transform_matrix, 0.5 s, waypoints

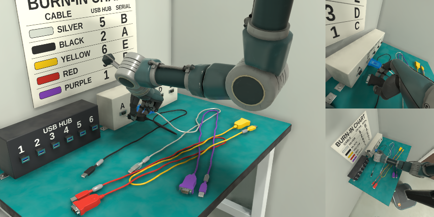R 286 -592 68, 25 -22 -94, -64 -77 1, 25, tips 14 25 124, 24 64 126, 7 64 125, -10 43 56, -22 42 51. Base. Camera 260 335 486, -5 -92 -40, -100 5 0
matrix: 0.726 -0.642 0.246 0.286 -0.602 -0.767 -0.222 -0.592 0.332 0.013 -0.943 0.068; gripper: 0.025; thumb: 0.014 0.025 0.124; index: 0.024 0.064 0.126; middle: 0.007 0.064 0.125; ring: -0.010 0.043 0.056; little: -0.022 0.042 0.051
base: 0.000 0.000 0.000

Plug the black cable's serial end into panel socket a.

matrix: 0.687 -0.688 0.232 0.295 -0.646 -0.725 -0.237 -0.606 0.332 0.013 -0.943 0.059; gripper: 0.010; thumb: 0.016 0.040 0.120; index: 0.022 0.056 0.123; middle: 0.006 0.059 0.123; little: -0.021 0.041 0.051
